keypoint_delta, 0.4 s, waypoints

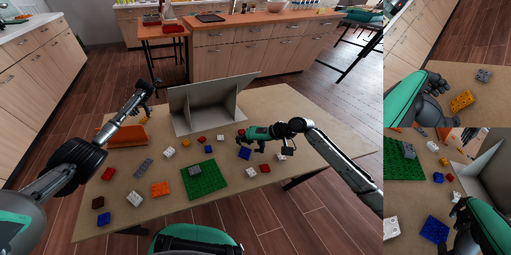R 241 508 317, -1 100 0, -87 -1 50, 34, tips 15 13 110, 15 81 111, 6 43 74, -10 40 66, -21 39 60. L -278 486 531, 0 100 0, 90 0 -44, 56, tips 15 -12 124, 21 -82 126, 4 -82 125, -12 -82 122, -28 -85 109. Base. Head 7 40. Camera 1264, -1 75 66, 100 2 0

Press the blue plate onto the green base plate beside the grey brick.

R499511499496500502504500498t500500499i501500500m500501500r500500500l500500499 L500500500504500499496499502t500500500i500499500m500501500r500499500l500500500 B500500500
